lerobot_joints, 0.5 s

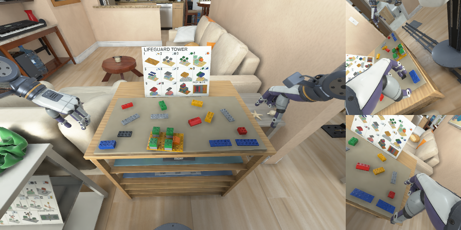R joints 36 67 -9 124 70 -93 39, 471 -335 195, -2 10 -99, 100 0 -2, 69, tips 15 -12 123, 16 101 125, 7 44 74, -10 40 66, -21 39 60. L joints 67 77 -54 101 122 -89 -65, 438 353 164, 0 0 -100, 0 100 0, 43, tips 15 -18 124, 24 -76 126, 7 -76 125, -10 -40 66, -21 -40 59. Torso joints 607. Base. Head 0 45. Camera 131 0 521, 71 0 -71, 0 -100 0
{"right_j1.pos": 36.1, "right_j2.pos": 67.2, "right_j3.pos": -8.9, "right_j4.pos": 124.4, "right_j5.pos": 70.0, "right_j6.pos": -93.4, "right_j7.pos": 39.0, "right_grip.pos": 72, "right_thumb_x.pos": 15.1, "right_thumb_y.pos": -11.9, "right_thumb_z.pos": 122.8, "right_index_x.pos": 15.5, "right_index_y.pos": 101.2, "right_index_z.pos": 125.2, "right_middle_x.pos": 6.5, "right_middle_y.pos": 43.8, "right_middle_z.pos": 74.2, "right_ring_x.pos": -9.9, "right_ring_y.pos": 40.1, "right_ring_z.pos": 66.0, "right_little_x.pos": -21.2, "right_little_y.pos": 39.3, "right_little_z.pos": 59.6, "left_j1.pos": 66.9, "left_j2.pos": 77.4, "left_j3.pos": -54.3, "left_j4.pos": 100.8, "left_j5.pos": 121.9, "left_j6.pos": -88.8, "left_j7.pos": -64.7, "left_grip.pos": 45, "left_thumb_x.pos": 14.6, "left_thumb_y.pos": -17.9, "left_thumb_z.pos": 124.4, "left_index_x.pos": 23.9, "left_index_y.pos": -75.8, "left_index_z.pos": 125.7, "left_middle_x.pos": 6.7, "left_middle_y.pos": -75.6, "left_middle_z.pos": 124.9, "left_ring_x.pos": -10.0, "left_ring_y.pos": -40.5, "left_ring_z.pos": 66.4, "left_little_x.pos": -21.0, "left_little_y.pos": -39.6, "left_little_z.pos": 59.5, "t1.pos": 606.7, "forward.pos": 0.0, "left.pos": 0.0, "turn_left.pos": 0.0, "pan.pos": 0.1, "tilt.pos": 45.0}

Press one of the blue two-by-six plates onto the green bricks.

{"right_j1.pos": 29.0, "right_j2.pos": 71.9, "right_j3.pos": -0.9, "right_j4.pos": 124.8, "right_j5.pos": 70.4, "right_j6.pos": -92.5, "right_j7.pos": 32.8, "right_grip.pos": 72, "right_thumb_x.pos": 15.6, "right_thumb_y.pos": -12.0, "right_thumb_z.pos": 122.5, "right_index_x.pos": 15.5, "right_index_y.pos": 105.4, "right_index_z.pos": 123.5, "right_middle_x.pos": 6.5, "right_middle_y.pos": 43.8, "right_middle_z.pos": 74.3, "right_ring_x.pos": -9.9, "right_ring_y.pos": 39.8, "right_ring_z.pos": 65.7, "right_little_x.pos": -20.8, "right_little_y.pos": 39.1, "right_little_z.pos": 59.4, "left_j1.pos": 66.9, "left_j2.pos": 77.4, "left_j3.pos": -54.3, "left_j4.pos": 100.8, "left_j5.pos": 121.9, "left_j6.pos": -88.8, "left_j7.pos": -64.7, "left_grip.pos": 45, "left_thumb_x.pos": 14.7, "left_thumb_y.pos": -17.3, "left_thumb_z.pos": 124.4, "left_index_x.pos": 24.5, "left_index_y.pos": -76.3, "left_index_z.pos": 125.7, "left_middle_x.pos": 6.7, "left_middle_y.pos": -75.4, "left_middle_z.pos": 124.9, "left_ring_x.pos": -10.0, "left_ring_y.pos": -40.1, "left_ring_z.pos": 65.8, "left_little_x.pos": -20.8, "left_little_y.pos": -39.6, "left_little_z.pos": 59.3, "t1.pos": 607.2, "forward.pos": 0.0, "left.pos": -0.1, "turn_left.pos": 0.0, "pan.pos": 0.0, "tilt.pos": 44.9}
